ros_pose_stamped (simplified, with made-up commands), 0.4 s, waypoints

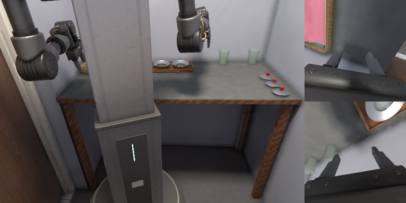R 411 -553 144, 35 -31 -88, 66 75 0, 85. L 397 149 132, 32 -13 -94, -88 34 -34, 61. Base. Camera -698 55 511, 83 -21 -52, -28 -96 -5
right_pose: {position: {x: 0.4115, y: -0.5527, z: 0.1439}, orientation: {x: 0.342, y: 0.908, z: -0.086, w: 0.228}}
right_gripper: {position: 0.0849}
left_pose: {position: {x: 0.3974, y: 0.1495, z: 0.1320}, orientation: {x: -0.556, y: 0.813, z: -0.144, w: 0.097}}
left_gripper: {position: 0.0609}
base: {forward: 0.0000, left: 0.0000, turn_left: 0.000}

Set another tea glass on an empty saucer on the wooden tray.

right_pose: {position: {x: 0.3838, y: -0.7041, z: 0.1192}, orientation: {x: 0.343, y: 0.907, z: -0.087, w: 0.228}}
left_pose: {position: {x: 0.3974, y: 0.1494, z: 0.1319}, orientation: {x: -0.556, y: 0.813, z: -0.143, w: 0.097}}
base: {forward: -0.0002, left: 0.0000, turn_left: 0.000}
